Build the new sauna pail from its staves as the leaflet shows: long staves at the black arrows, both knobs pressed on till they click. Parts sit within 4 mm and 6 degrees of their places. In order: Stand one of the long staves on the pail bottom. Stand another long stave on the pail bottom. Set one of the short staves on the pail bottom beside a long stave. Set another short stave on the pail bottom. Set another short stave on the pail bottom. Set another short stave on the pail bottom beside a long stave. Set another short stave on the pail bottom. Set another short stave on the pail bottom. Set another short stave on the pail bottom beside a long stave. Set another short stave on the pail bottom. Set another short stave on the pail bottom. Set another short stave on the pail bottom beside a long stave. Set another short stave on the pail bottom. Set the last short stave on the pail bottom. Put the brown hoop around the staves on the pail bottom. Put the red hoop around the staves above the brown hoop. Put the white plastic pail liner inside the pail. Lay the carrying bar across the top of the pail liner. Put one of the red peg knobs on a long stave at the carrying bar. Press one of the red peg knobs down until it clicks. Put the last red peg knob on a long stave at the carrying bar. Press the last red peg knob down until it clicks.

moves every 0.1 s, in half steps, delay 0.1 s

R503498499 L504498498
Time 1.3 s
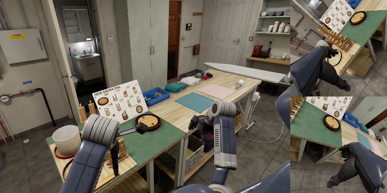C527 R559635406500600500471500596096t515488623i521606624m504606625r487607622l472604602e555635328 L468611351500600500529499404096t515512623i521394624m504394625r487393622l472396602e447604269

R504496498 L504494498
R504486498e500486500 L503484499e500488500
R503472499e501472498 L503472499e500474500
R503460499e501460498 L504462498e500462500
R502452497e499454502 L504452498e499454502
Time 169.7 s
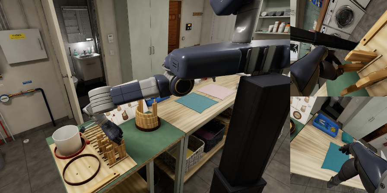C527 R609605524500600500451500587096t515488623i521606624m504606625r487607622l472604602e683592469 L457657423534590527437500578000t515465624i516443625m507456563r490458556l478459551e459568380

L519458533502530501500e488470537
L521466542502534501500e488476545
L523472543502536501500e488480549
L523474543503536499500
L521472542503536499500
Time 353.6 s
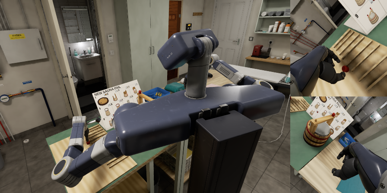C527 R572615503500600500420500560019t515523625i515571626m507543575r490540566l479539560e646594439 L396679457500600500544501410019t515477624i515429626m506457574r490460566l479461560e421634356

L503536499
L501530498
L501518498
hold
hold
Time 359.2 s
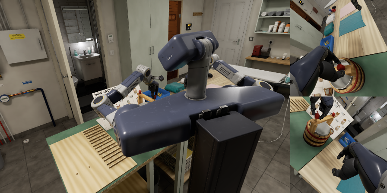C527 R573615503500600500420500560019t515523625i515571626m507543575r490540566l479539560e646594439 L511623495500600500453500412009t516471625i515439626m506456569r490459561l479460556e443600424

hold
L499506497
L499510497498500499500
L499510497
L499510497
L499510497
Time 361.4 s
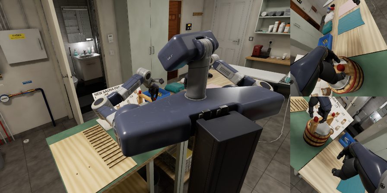C527 R573615503500600500420500560019t515523625i515571626m507543575r490540566l479539560e646594439 L512628495500600499453499412020t516478624i515430626m506456570r490459563l479461557e443603424

L499496497m500500502r500500502
L499482497503500499500m500500502r500500502
L498468496504500498500m500500502
L496470495510500492500r500501501
L493480496517500485500
L490486494520500480500
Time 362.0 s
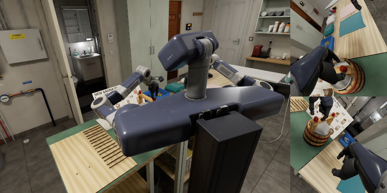C527 R573615503500600500420500560019t515523625i515571626m507543575r490540566l479539560e646594439 L512624495501600501453502412020t516478624i515429626m507457573r490459565l478461559e442602423

L490486494520500480500e468534468
L493488496517500485500
L496492495514500490500
hold
hold
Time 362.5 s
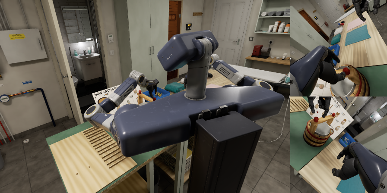C527 R572615503500600500420500560019t515523625i515571626m507543575r490540566l479539560e646594439 L510620495518596519455525415020t516478624i515429626m507457574r490460566l478461559e435610416

hold
hold
R498498496
Lt515492501i500489500m499500505r500500501
Lt538475493i501465496m498489532r499500517l500501506
Lt550455478i504445485m496446551r496473549l496492530
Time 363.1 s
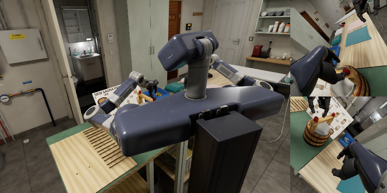C527 R573615503500600500420500560019t515523625i515571626m507543575r490540566l479539560e646594439 L511620495518596520455526415020t518477624i515427626m506457575r490460566l478461559e435611416

Lt537442462i509445476m498402530r493421547l487459544
Lt504439455i509464478m500402496r493401517l479427527
Lt492461469i508482485r496424487l483429500
Li504496496m501488492r499468482l493461489
Lt494498500i499506507m500506505r500491492l499489493
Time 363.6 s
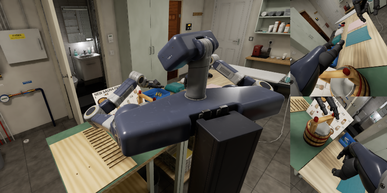C527 R573615503500600500420500560019t515523625i515571626m507543575r490540566l479539560e646594439 L511620495518596520455526415030t564402577i525361601m504352608r483368609l460396600e435611416

Lt496512509i491538525m499543520r501517511l500504503
L499498497t489527513i491570527m500586501r504570513l506535512
Lt478540509i494578516m502592466r507596481l516569494
Lt467546496i499557501m503561453r506576454l518568466
Lt476531493i501528496m502520467r504533452l507541459
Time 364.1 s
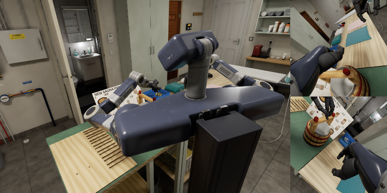C527 R573615503500600500420500560019t515523625i515571626m507543575r490540566l479539560e646594439 L511620495518596520455526415000t547422588i517423629m504437612r486428615l470421604e435611416

Lt485518494i500509498r501505476l504510470
Lt495504498i500504499m500501494r500500492l503500490
L499502497t498502499i500502499m500500495r500500497l501499496
L498512496501500498500t498502499i500502499
L498522496
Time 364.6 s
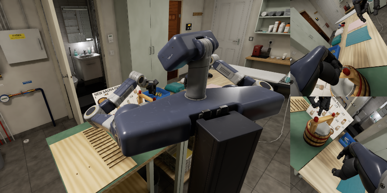C527 R573615503500600500420500560019t515523625i515571626m507543575r490540566l479539560e646594439 L511620495518596520455526415000t523454581i517451625m506457576r490460567l477462561e435611416

L498524496t499501500
L499522497
L499520497i500498501
L498524496498500499500
L498524496i500498501
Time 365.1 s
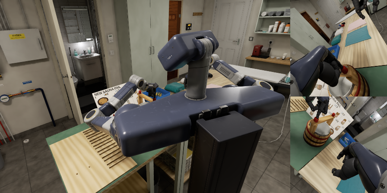C527 R573614503500600500420500560019t515523625i515571626m507543575r490540566l479539560e646594439 L511625495520596521455528415000t521456580i517453624m506456575r490460566l477461560e435615414

L498522499
L498508499
L500490500i500501500
L500474500e501474510
L500464496i500501500
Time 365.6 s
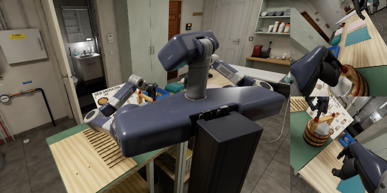C527 R572615503500600500420500560019t515523625i515571626m507543575r490540566l479539560e645594440 L510624495520596520455527415000t521456580i517451625m506456575r490460566l477461560e435615415

L500472493
hold
hold
hold
hold
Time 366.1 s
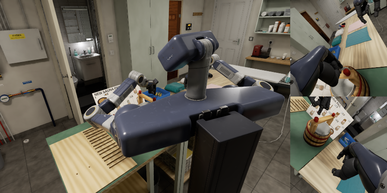C527 R573614503500600500420500560019t515523625i515571626m507543575r490540566l479539560e646594439 L511619495520596520455527415000t521456580i517452624m506456575r490460566l477461560e435611416

hold
L498512496
L498524496501500503500
L499524497
L499520497
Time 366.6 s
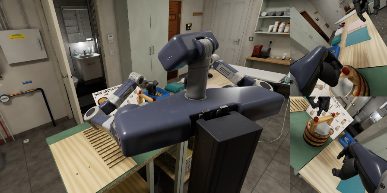C527 R573615503500600500420500560019t515523625i515571626m507543575r490540566l479539560e646594439 L510622495519596520455526415000t521456580i517452624m506456575r490460566l477461560e435612415

L499520497
L498520496
L498526496
L498534496
L497534498
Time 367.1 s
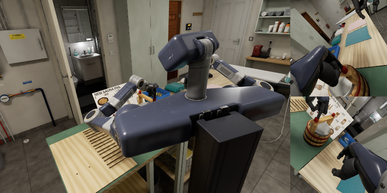C527 R573614502500600500420500560019t515523625i515571626m507543575r490540566l479539560e645594439 L511625495519596522455528415000t521456580i517451625m506456575r490460566l477461560e435615414

L496530500i500503499
L497514501
L498494499e500480507
L498476499i501504499
L499462497i500503499
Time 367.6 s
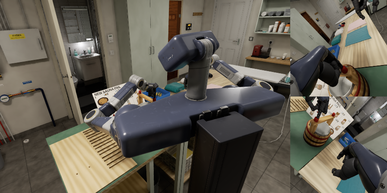C527 R573615503500600500420500560019t515523625i515571626m507543575r490540566l479539560e645594440 L511625495519596521455528415000t521456580i517451625m506456575r490460566l477461560e435614415

L500470493i500499500
hold
hold
Li500498501
Li500498501
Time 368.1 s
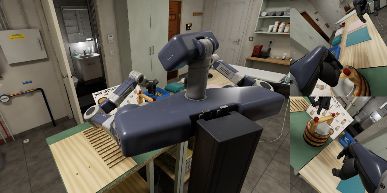C527 R573614503500600500420500560019t515523625i515571626m507543575r490540566l479539560e646594439 L510619495518596520455526415000t521456580i518454624m506456575r490460566l477461560e435610416

L499498497
L500506496
L500518496
L499526497
L499524497501500498500
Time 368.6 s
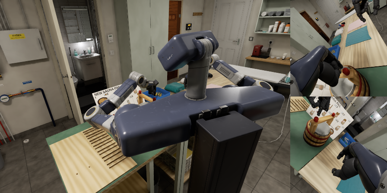C527 R573615503500600500420500560019t515523625i515571626m507543575r490540566l479539560e646594439 L511621495518596520455526415000t521456580i518452624m506456575r490460566l477461560e435612416

L499522497
L498522496
L498528496
L497534498i499500500e499510494
L497538498i499501500
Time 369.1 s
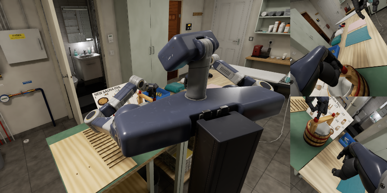C527 R573614502500600500420500560019t515523625i515571626m507543575r490540566l479539560e645594439 L511625495520595522455529415000t521456580i518451625m506456575r490460566l477461560e435616414

hold
L496530500i500502499
L497516501
L497502501
L497486498i499500500
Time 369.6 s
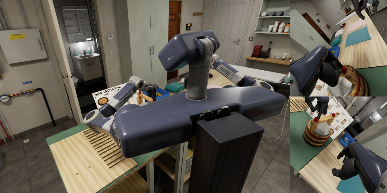C527 R573615502500600500420500560019t515523625i515571626m507543575r490540566l479539560e645594440 L511625495520595522455529415000t521456580i517450625m506456575r490460566l477461560e435615414

L499472494
L500464493i500502499
L499472494i500502499
L499488497
hold
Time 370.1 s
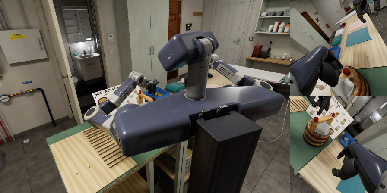C527 R573614503500600500420500560019t515523625i515571626m507543575r490540566l479539560e646594439 L511619495519596520455527415000t521456580i517452624m506456575r490460566l477461560e435611416

hold
hold
L503480481
L507458462e493472500
L510440447e489462498
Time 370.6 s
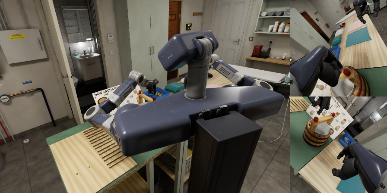C527 R572615503500600500420500560019t515523625i515571626m507543575r490540566l479539560e646594439 L511618494519596520455527415000t521456580i517452624m506456575r490460566l477461560e435610416

L511432441e493460500
L509442449e494464498
L507458462
L504476479
hold
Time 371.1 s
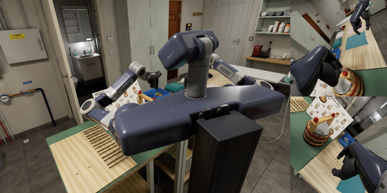C527 R573614503500600500420500560019t515523625i515571626m507543575r490540566l479539560e646594439 L514602481519596521455527415000t521456580i517452624m506456575r490460566l477461560e433600415

hold
hold
hold
hold
hold
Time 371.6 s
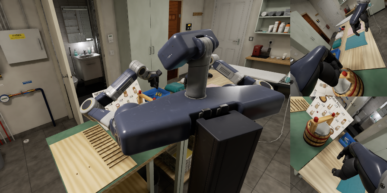C527 R573615503500600500420500560019t515523625i515571626m507543575r490540566l479539560e646594439 L514602480519596520455527415000t521456580i517452624m506456575r490460566l477461560e433600416

hold
hold
hold
hold
hold
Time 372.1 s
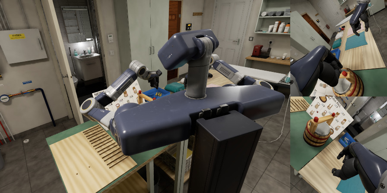C527 R573615503500600500420500560019t515523625i515571626m507543575r490540566l479539560e646594439 L514602480519596520455527415000t521456580i517452624m506456575r490460566l477461560e433600416

done
